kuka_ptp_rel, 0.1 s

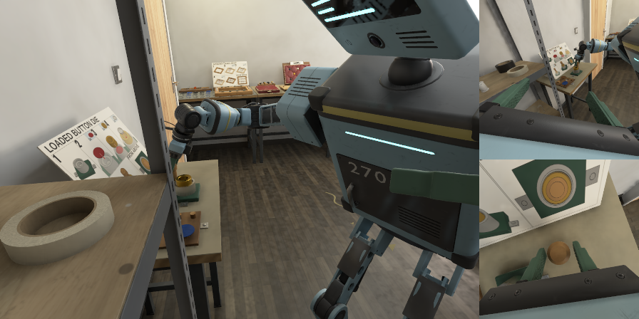R joints -11 69 49 111 62 -85 -139, 386 -625 50, 32 -24 -92, -61 -79 0, 50. L joints 72 60 -17 131 120 -50 133, 406 145 314, 20 -97 -17, -90 -12 -42, 110. Torso joints 388. Base. Camera 682 225 449, -53 -75 -40, -80 59 -5

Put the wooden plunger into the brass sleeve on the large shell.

R: GRIP(31.2)
